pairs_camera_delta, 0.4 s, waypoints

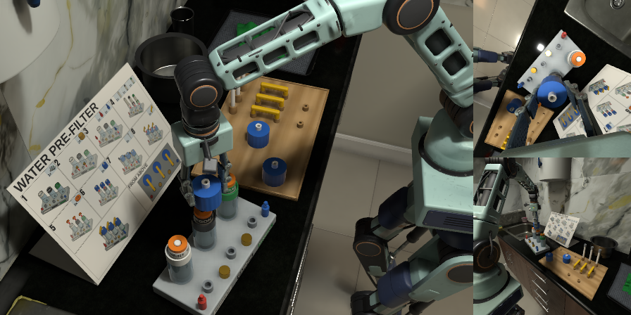R -60 62 1075, 1 65 76, -89 35 -29, 58. Base. Camera 1082, 0 -66 -75

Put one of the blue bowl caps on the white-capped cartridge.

position x=-55 y=+65 z=-44 rotation rx=-0.7 ry=-19.6 rz=-21.9 grip=-9
